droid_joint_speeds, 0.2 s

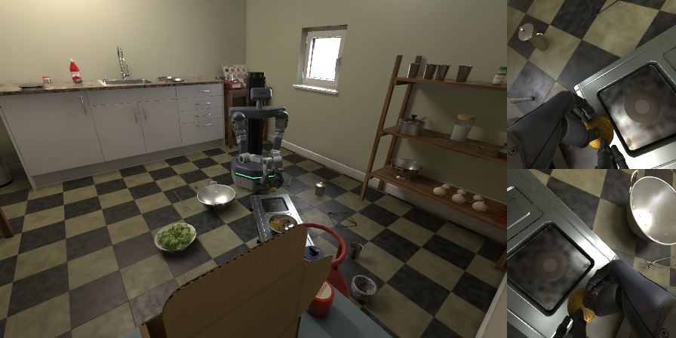R joints -19 28 -7 72 -3 -98 115, 491 -28 197, 6 54 -84, 4 -84 -54, 12, tips 15 34 125, 21 59 125, 3 63 136, -13 60 122, -28 62 109. L joints -37 29 21 72 -15 -97 106, 491 28 198, 5 -54 -84, -4 -84 54, 18, tips 15 -34 125, 22 -64 125, -2 -69 125, -13 -59 121, -28 -62 109. Torso joints 16. Base. Camera 2162 -661 1241, -86 25 -44, 27 96 3

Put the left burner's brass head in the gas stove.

[0.00, 0.00, 0.00, 0.00, 0.00, 0.00, 0.00, 1.00, 0.000, 0.000, 0.000, 0.000, 0.000, 0.000, 0.000, 0.000, 0.000, 0.000, 0.000, 0.000, 0.000, 0.000, 0.000, 0.00, 0.00, 0.00, 0.00, 0.00, 0.00, 0.00, 0.86, 0.000, 0.000, 0.000, 0.000, 0.000, 0.000, 0.000, 0.000, 0.000, 0.000, 0.000, 0.000, 0.000, 0.000, 0.000, 0.000, 0.005, -0.003, 0.00]
